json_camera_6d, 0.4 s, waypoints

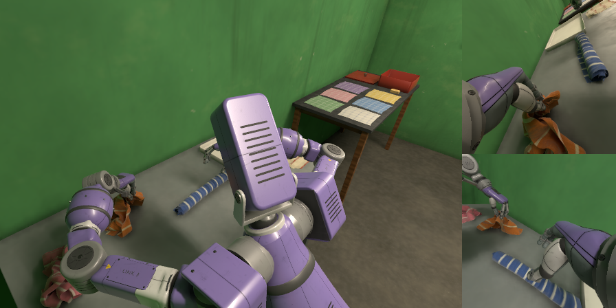R -68 47 1133, -39 83 40, -85 -49 20, 66, tips 15 6 125, 21 88 126, 4 88 125, -12 88 122. L -387 161 1069, -2 71 71, -19 69 -70, 0, tips 15 -37 126, 21 -50 125, 3 -50 126, -13 -47 122. Base. Camera 1702, 5 -83 -56
{"right": {"position": [-0.068, 0.047, 1.133], "rotation": [-0.356, 0.261, -0.898, -0.850, -0.489, 0.195], "gripper": 0.066, "thumb": [0.015, 0.006, 0.125], "index": [0.021, 0.088, 0.126], "middle": [0.004, 0.088, 0.125], "ring": [-0.012, 0.088, 0.122]}, "left": {"position": [-0.387, 0.161, 1.069], "rotation": [0.981, 0.149, -0.124, -0.193, 0.689, -0.698], "gripper": 0.000, "thumb": [0.015, -0.037, 0.126], "index": [0.021, -0.050, 0.125], "middle": [0.003, -0.050, 0.126], "ring": [-0.013, -0.047, 0.122]}, "base": [0.000, 0.000, 0.000]}

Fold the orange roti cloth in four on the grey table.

{"right": {"position": [-0.092, 0.063, 1.113], "rotation": [-0.386, 0.044, -0.922, -0.796, -0.521, 0.308], "gripper": 0.069, "thumb": [0.015, 0.006, 0.125], "index": [0.021, 0.088, 0.126], "middle": [0.004, 0.089, 0.125], "ring": [-0.012, 0.090, 0.122]}, "left": {"position": [-0.375, 0.110, 1.004], "rotation": [0.999, 0.047, 0.015, -0.032, 0.838, -0.545], "gripper": 0.000, "thumb": [0.020, -0.074, 0.107], "index": [0.019, -0.029, 0.116], "middle": [0.005, -0.040, 0.120], "ring": [-0.013, -0.047, 0.122]}, "base": [0.000, 0.000, 0.000]}
